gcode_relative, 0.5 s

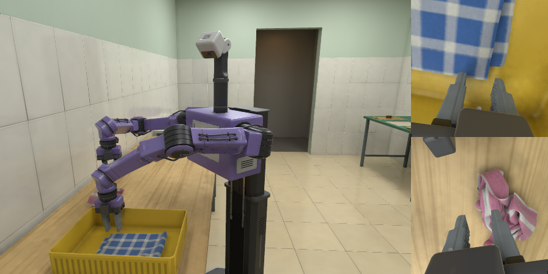R 468 -233 186, 0 1 -100, 92 -40 -1, 31. L 522 -52 40, -5 4 -100, 78 -62 -6, 35. Base. Camera 730 892 616, -54 -80 -24, -83 56 -1

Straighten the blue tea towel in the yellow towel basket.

T2 G91 G1 X0.1 Y1.5 Z-10.1
